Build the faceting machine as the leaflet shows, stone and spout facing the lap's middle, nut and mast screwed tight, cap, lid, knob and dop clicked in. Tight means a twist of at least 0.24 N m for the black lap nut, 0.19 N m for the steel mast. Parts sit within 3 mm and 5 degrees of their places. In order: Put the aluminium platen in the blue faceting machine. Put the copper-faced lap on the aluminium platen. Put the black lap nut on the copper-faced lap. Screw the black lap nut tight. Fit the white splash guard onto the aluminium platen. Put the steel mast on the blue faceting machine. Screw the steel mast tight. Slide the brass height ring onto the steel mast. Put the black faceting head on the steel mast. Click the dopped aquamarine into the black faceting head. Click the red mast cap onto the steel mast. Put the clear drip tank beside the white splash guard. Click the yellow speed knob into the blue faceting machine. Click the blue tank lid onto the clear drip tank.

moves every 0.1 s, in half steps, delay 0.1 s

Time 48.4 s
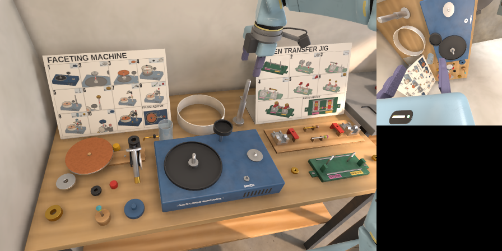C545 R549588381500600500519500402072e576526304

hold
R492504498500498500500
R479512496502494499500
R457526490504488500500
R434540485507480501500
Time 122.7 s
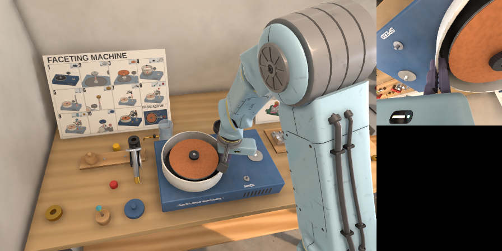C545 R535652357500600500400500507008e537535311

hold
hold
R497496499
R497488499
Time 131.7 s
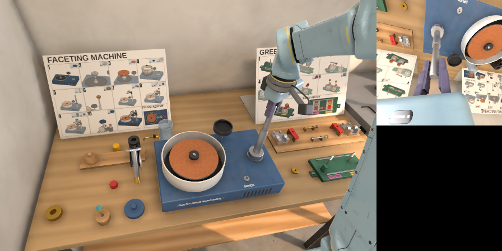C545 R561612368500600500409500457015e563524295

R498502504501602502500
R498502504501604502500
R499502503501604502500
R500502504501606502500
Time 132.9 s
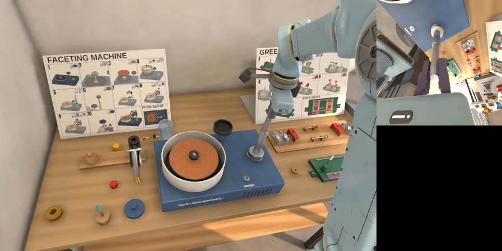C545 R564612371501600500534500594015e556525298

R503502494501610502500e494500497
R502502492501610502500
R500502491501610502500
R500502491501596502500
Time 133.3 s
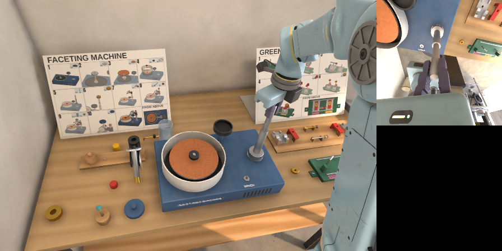C545 R565612370501600500592500540015e553526297

R498502492501580502500
R497502495501548502500
R498502497501518502500
hold
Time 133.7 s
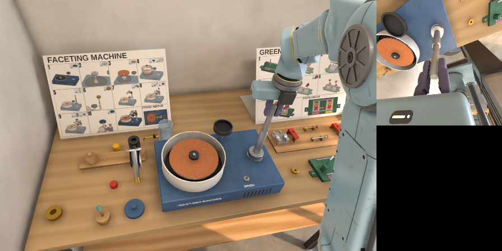C545 R565612369500600500600500493015e551526297

hold
R502504499503500501510
R506504499503496501500
R505502502501472502500
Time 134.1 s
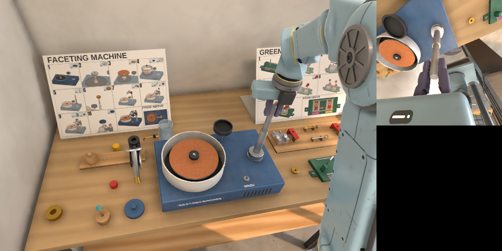C545 R566612369500600500600500493019e552526296

R501500506500444500500
R498500508500418500500
R496500509500402500500
R496498509502394499500
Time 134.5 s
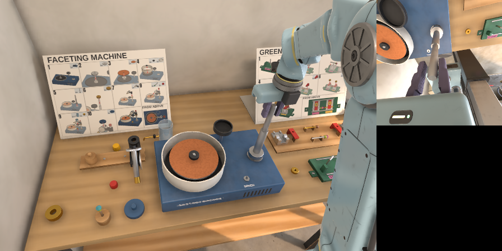C545 R566612370500600500592500539025e554526298

R493500508502394499500
R491500508500394500500
R490500506500392500500
R489500501500394500500
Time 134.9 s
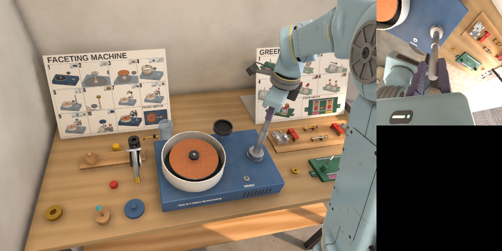C545 R564612372500600501536500593025e556526298

R488500500500392500500
R488500500501394497500
R489500497501392497500e516496496
R492500493500394500500
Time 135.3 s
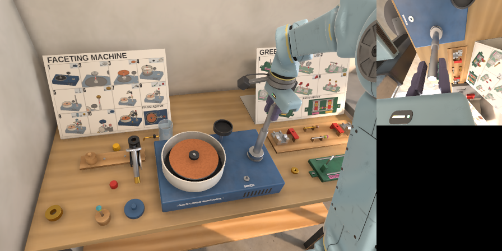C545 R562612372500600501457500590025e559525298

R493500492500394500500
R492500491500394500500
R496500489500396500500
R499500489502398499500
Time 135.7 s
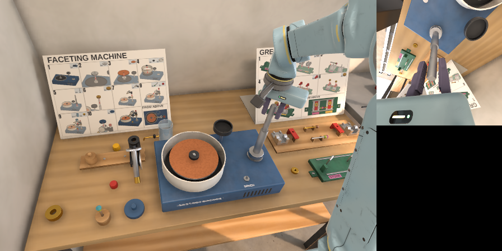C545 R560612370500600500405500532025e561524297

R500500488502398499500
R503500489502398499500
R504500491500400500500
R504500491499402498500
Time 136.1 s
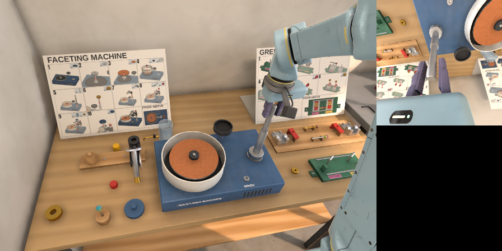C545 R560612367500600501410500457025e563524295

R507500492501404497500
R509500492502402499500
R510500497500402500500
R511500499500402500500
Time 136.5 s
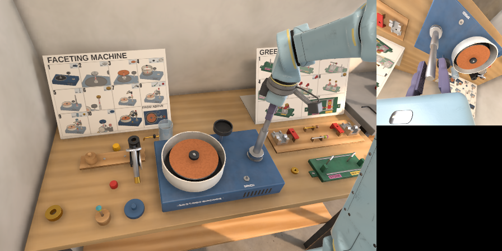C545 R562612366500600501461501408025e565523293

R511500499500402500500
R511498499500404500500
R509500504500404500500
R507500505500412500500
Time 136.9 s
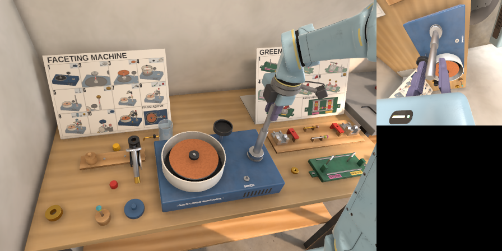C545 R564612366500600500533500406025e566523294

R507500505502426499500
R501500506500454500500
R497500506500484500483
R496500505500520500500
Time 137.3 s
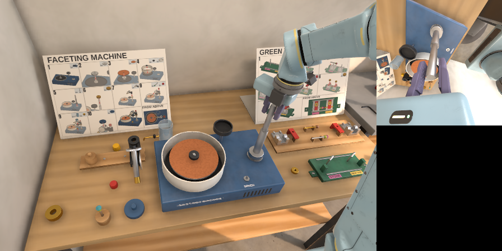C545 R565612367500600500571500430025e566524295

R495500498500550500500
R495500496500576500500e503500498
R495500496501590502500
R494500497501598502500
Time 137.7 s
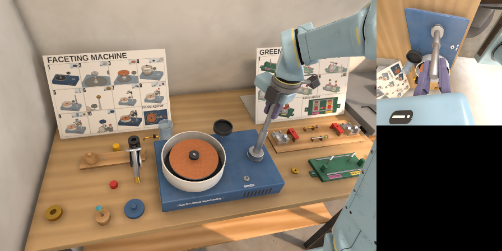C545 R564612367500600500537500407015e566524294

R494500497501600502500
R495500498501598502500
R495500498501600502500
R496500500501598502500
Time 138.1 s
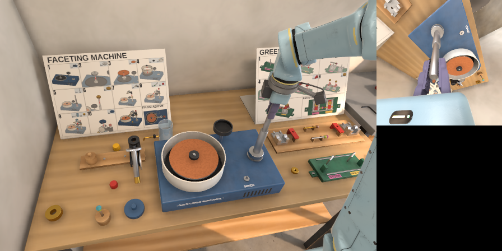C545 R562612367501600500465500406015e564524295

R496500500501600502500
R496500500501602502500
R497500502501604502500
R497500502501602502500
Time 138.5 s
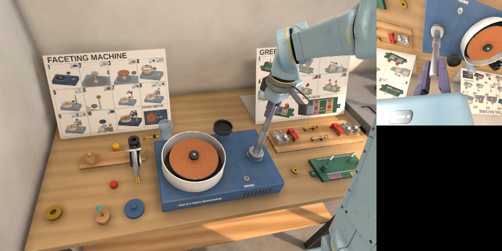C545 R561612368500600500410500456015e563524296

R498500501501604502500
R498500501501604502500
R499500503501604502500
R501500502499606503500
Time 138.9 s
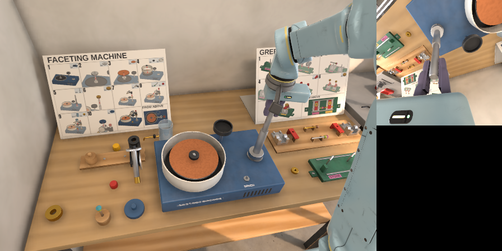C545 R562612370500600500405500530015e560525297

R501500502499606503500
R502500499499606503500e497500502
R502500499499608503500
R502500499501608502500
